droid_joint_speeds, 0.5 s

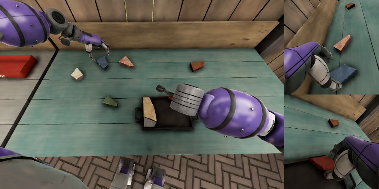R joints 77 35 -82 128 19 -111 107, 411 -94 32, 2 0 -100, 89 -46 1, 35, tips 15 20 125, 24 70 125, 6 69 125, -10 43 55. L joints 113 65 -108 74 127 -42 -55, 561 367 65, 2 -1 -100, -72 70 -2, 66, tips 15 -6 124, 24 -87 126, 6 -87 125, -10 -41 66. Torso joints 431. Base. Head 15 60. Camera 151 17 476, 48 13 -86, 26 -97 0

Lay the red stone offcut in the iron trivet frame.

[0.00, 0.00, 0.00, -0.01, 0.00, 0.01, 0.00, 0.56, -0.002, -0.028, 0.003, -0.001, 0.019, 0.002, 0.001, 0.015, 0.002, 0.000, 0.000, 0.000, -0.23, -0.08, 0.09, -0.14, 0.10, 0.09, -0.17, 0.49, -0.002, -0.012, 0.000, 0.000, 0.015, 0.000, 0.000, 0.015, 0.000, 0.000, 0.000, 0.000, 0.000, 0.000, 0.000, 0.000, 0.00, 0.00]
